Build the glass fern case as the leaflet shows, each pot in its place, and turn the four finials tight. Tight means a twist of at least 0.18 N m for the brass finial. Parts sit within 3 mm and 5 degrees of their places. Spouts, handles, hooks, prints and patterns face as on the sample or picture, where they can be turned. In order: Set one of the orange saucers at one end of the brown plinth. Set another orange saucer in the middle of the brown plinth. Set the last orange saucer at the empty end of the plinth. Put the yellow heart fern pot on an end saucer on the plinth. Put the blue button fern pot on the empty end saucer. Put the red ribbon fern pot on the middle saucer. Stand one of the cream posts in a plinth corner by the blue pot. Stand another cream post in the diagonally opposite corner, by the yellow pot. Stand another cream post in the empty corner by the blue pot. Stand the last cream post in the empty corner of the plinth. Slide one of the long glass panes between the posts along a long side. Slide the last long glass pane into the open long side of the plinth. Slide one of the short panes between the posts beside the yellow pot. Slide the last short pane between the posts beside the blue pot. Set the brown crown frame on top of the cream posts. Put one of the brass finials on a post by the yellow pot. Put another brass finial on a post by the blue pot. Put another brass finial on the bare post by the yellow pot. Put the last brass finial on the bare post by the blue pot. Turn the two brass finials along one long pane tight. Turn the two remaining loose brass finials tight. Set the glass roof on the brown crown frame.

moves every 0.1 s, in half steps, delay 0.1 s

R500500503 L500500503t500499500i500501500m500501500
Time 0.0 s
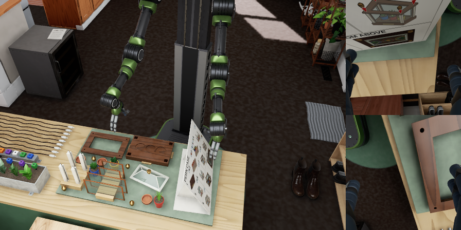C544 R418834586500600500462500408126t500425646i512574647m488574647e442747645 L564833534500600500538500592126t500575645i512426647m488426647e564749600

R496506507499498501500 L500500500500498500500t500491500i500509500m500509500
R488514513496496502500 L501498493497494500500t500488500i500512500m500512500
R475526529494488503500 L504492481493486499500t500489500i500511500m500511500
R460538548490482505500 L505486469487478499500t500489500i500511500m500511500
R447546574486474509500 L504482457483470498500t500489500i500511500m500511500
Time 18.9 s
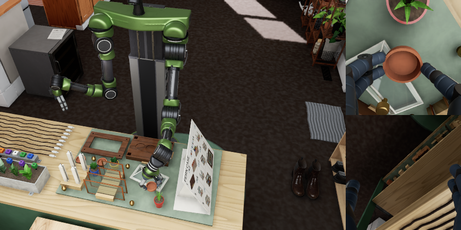C544 R307848645500600500564500423126t500425646i512574647m488574647e394829655 L475842482499600499413499450050t500534645i512467646m488466647e499810577

L544478632503490500500
L535494635501490499500
L525510636501490499500
L516524638501492499500
L509534637503492500500
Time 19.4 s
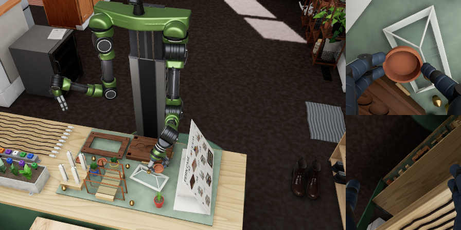C544 R307848645500600500564500423126t500425646i512574647m488574647e394829655 L482839505500600499417499445050t500534645i512467646m488466647e502820594

L504534639501494501500
L500532637501494501500
L500524629500494500500
L499518615501494499500
L501512589
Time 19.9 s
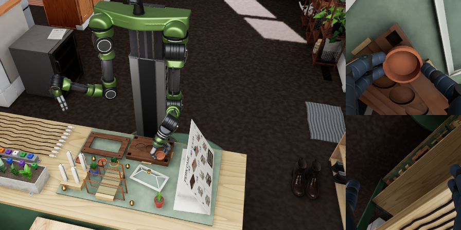C544 R307848645500600500564500423126t500425646i512574647m488574647e393829655 L483845533499600499419499441050t500534645i512467646m488466647e503828621

L502508562
L503506535
hold
hold
L500502503
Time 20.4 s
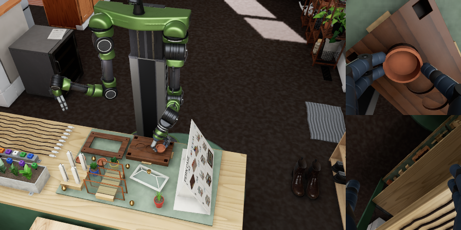C544 R307848645500600500564500423126t500425646i512574647m488574647e393829655 L483846545500600500421500439050t500534645i512467646m488466647e504829634

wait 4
L500502500
hold
L500502500
hold
hold
L500504500
L500506500
L501510499
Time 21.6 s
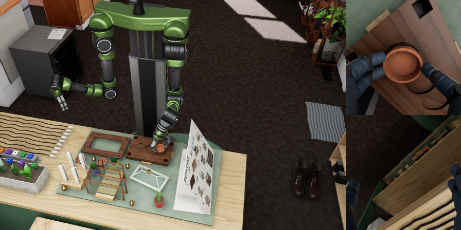C544 R307848645500600500564500423126t500425646i512574647m488574647e393829655 L483847545500600500421500439050t500534645i512467646m488466647e504829634

L503514500
L501516501501500499500
L501516501
L501514501
L501510501t500492499i500507499m500508499
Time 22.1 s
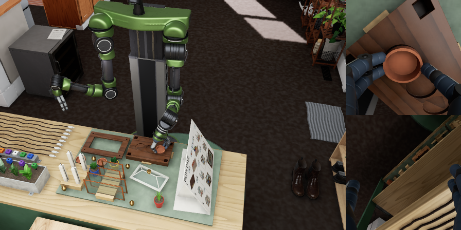C544 R307848645500600500564500423126t500425646i512574647m488574647e393829655 L483849545501600500421501439050t500534645i512467646m488466647e504829634

Lt500497500i500502500m500503500
Lt500501500i500499500m500499500
Lt500502500i500498500m500498500
Lt500503500i500497500m500497500
Lt500504500i500496500m500496500
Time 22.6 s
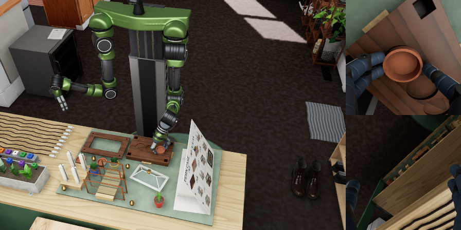C544 R307848645500600500564500423126t500425646i512574647m488574647e393829655 L483850545501600501421501439054t500536645i512465647m488464647e504829635

Lt500504500i500495500m500496500
Lt500503500m500498500
Li500498500
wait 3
L501496501
L499486501
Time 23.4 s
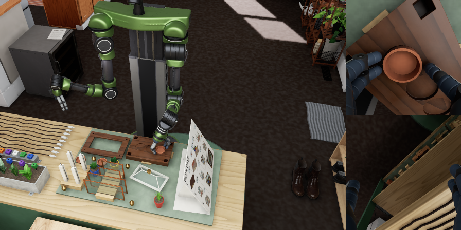C544 R307848645500600500564500423126t500425646i512574647m488574647e393829655 L483850545501600501421501439062t500540645i512461647m488461647e504829634

L494476500
L486468500499502501500t500502500i500499500m500499500
L467470500499506501500
L443476499500510503500
L414488496500514503500
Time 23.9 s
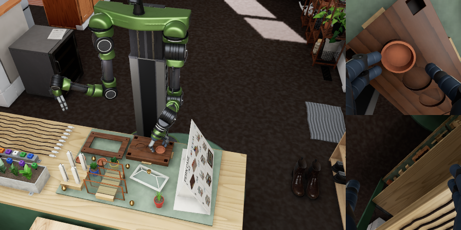C544 R307848645500600500564500423126t500425646i512574647m488574647e393829655 L480845545500600500420500441064t500541645i512460647m488460647e504829632

L389498495500516503500
L374506494499518501500
L365508494497518503500
L361508496497520503500
L361508496497520503500
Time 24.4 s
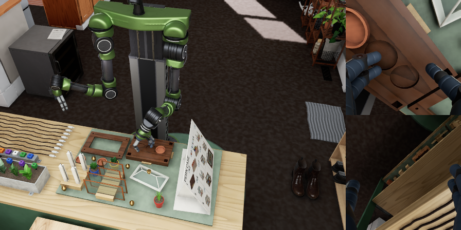C544 R307848645500600500564500423126t500425646i512574647m488574647e393829655 L454845543499600499413499451064t500542645i512460647m488460647e500828623

L361508496497520503500
L361508496499518501500
L361508496499518501500
L360506497499518501500
L360506497499518501500
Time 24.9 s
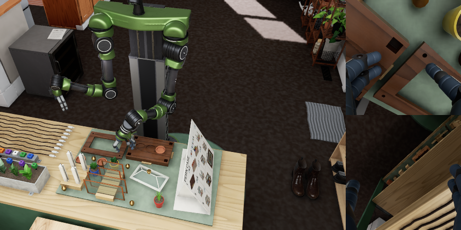C544 R307848645500600500564500423126t500425646i512574647m488574647e393829655 L428846542499600499407499462064t500542645i512460647m488460647e492826615

L361506499499518501500
L361506496499516501500
L361506496497516500500
L361504496499516499500
L361504493499516499500
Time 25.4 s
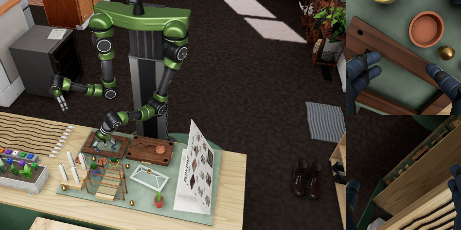C544 R307848645500600500564500423126t500425646i512574647m488574647e394829655 L397847541500600498403500475064t500542645i512460647m488460647e473818604

L364504487500516500500
L369506479500514500500
L383506470501512501500
L401508462503510503500
L428506463503508503500
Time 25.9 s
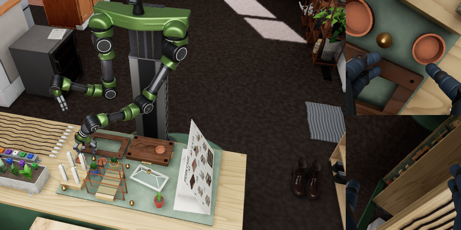C544 R307848645500600500564500423126t500425646i512574647m488574647e394829655 L373848537501600499401501484064t500542645i512460647m488460647e458807596

L455506469503506503500
L478504479
hold
L498500496
L501500499499500501500
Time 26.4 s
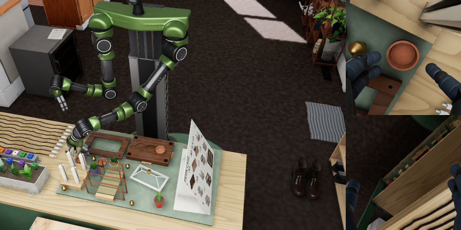C544 R307848645500600500564500423126t500425646i512574647m488574647e394829656 L364849532500600501401500487064t500542645i512460647m488460647e449797589

hold
hold
hold
L503500503
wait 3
L503506500
L503512500
L504522498
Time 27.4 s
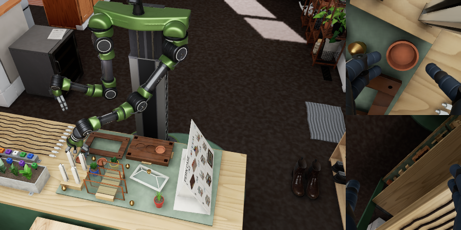C544 R307848645500600500564500423126t500425646i512574647m488574647e394829655 L364849532500600500401500487064t500542645i512460647m488460647e449797589

L503528500500502500500
L503532500
L503532500
L503526500500500500500
L501518501
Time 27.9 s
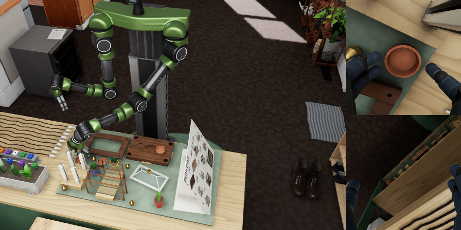C544 R307848645500600500564500423126t500425646i512574647m488574647e394829655 L365854531500600500401500488064t500542645i512460647m488460647e449797589

L501510501
hold
hold
Lt500496500i500504500m500504500
Lt500495500i500505500m500505500
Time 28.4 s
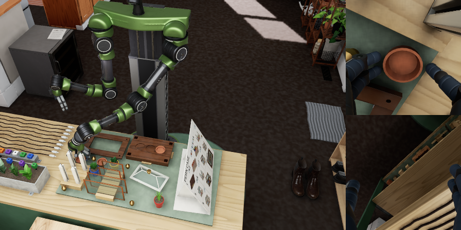C544 R307848645500600500564500423126t500425646i512574647m488574647e394829655 L365857531500600500401500487064t500542645i512460647m488460647e449796588

Lt500495500i500505500m500505500
Lt500495500i500505500m500505500
Lt500495500i500505500m500505500
Lt500495500i500505500m500505500
Lt500498500i500501500m500502500
Lt500494499i500504499m500505499
Lt500490498i500507498m500508498
Lt500488497i500509498m500509498
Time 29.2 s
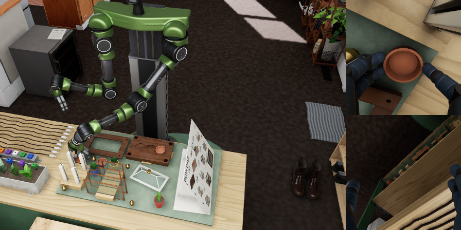C544 R307848645500600500564500423126t500425646i512574647m488574647e394829655 L365857531500600500401500487052t500535646i512466647m488467647e449796588

Lm500509498
L501494501i500509499
L503486503t500489498
L506474508
L513466515500498500500
